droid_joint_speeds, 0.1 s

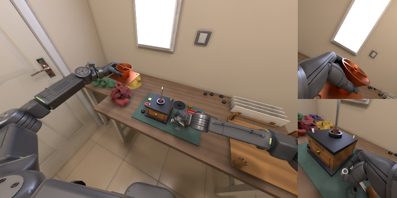R joints 69 49 -94 118 31 -50 97, 492 -70 57, 0 43 -90, 100 1 0, 5, tips 13 26 104, 13 50 105, 6 38 53, -8 34 48, -18 34 43. L joints 56 62 -52 86 142 -29 8, 626 250 291, 15 -96 -23, -98 -12 -15, 63, tips 12 1 105, 17 -82 106, 3 -68 106, -10 -72 102, -25 -87 86. Torso joints 700. Base. Camera 135 15 573, 70 12 -70, 18 -98 0

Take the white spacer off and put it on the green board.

[-0.09, -0.04, -0.04, -0.08, -0.14, 0.07, 0.07, 1.00, 0.000, 0.000, 0.000, 0.000, 0.000, 0.000, 0.000, 0.000, 0.000, 0.000, 0.000, 0.000, 0.000, 0.000, 0.000, 0.02, 0.00, -0.01, 0.00, -0.01, 0.00, 0.02, 0.40, 0.000, 0.000, 0.000, 0.000, 0.000, 0.000, 0.000, 0.000, 0.000, 0.000, 0.000, 0.000, 0.000, 0.000, 0.000, -0.006, 0.000, 0.000, 0.00]
